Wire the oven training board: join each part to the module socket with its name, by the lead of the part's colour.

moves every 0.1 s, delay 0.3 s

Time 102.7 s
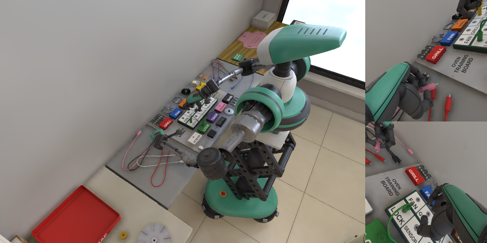C548 R519750497501600498401501514015t517526606i517568608m507543575r490540566l478540559e605712554 L480763444512598517534512407001t518465606i518443608m507455562r490457556l478458551e531681359

R503495507496480498500 L537500458495520502500
R506498509496480498500 L533499460494520501500
R510499512495480499500 L528498463494520501500
R514500516495480500500 L523498466494520500500
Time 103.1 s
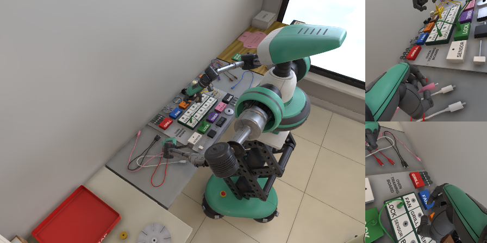C548 R520743500505600494401505491015t517526606i517568608m507543575r490540566l478540559e607708558 L494764429511599509511508401001t518465606i518443608m507455562r490457556l478458551e535669355

R519501521495480501500 L517499469494520498500
R522502525495480501500 L511499471493519497500
R526502529494480502500 L504498475493519496500
R530504533495480503500 L499498478493519495500
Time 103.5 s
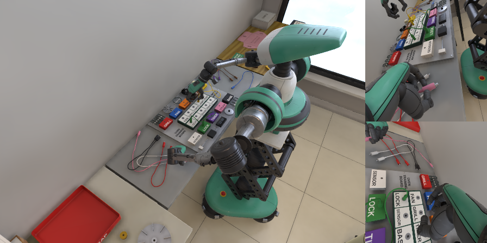C548 R526743507508599490408504460015t517526606i517568608m507543575r490540566l478540559e616706565 L504763413510600498480499402001t518465606i518443608m507455562r490457556l478458551e540659353

R533504535495480504500 L493498483494519494500
R534505535496480505500e536493510 L488498486494519494500
R534506536496480505500 L484498491494518493500
R535507537496480506500 L482499495494518492500
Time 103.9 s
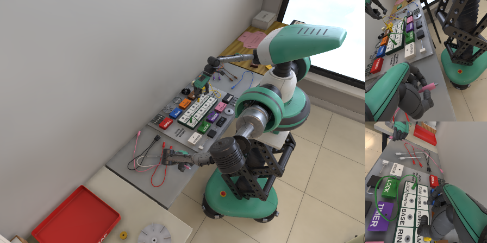C548 R536744517508599485421497439015t517526606i517568608m507543575r490540566l478540559e626705569 L505762404512598487458493410001t518465606i518443608m507455562r490457556l478458551e539660354

R536508537497480507500 L482505500495517490500
R537508537497481508500 L482511502496517490500
R537508537498481508500 L484519504497517490500
R537508538499481508500 L487523504498516491500
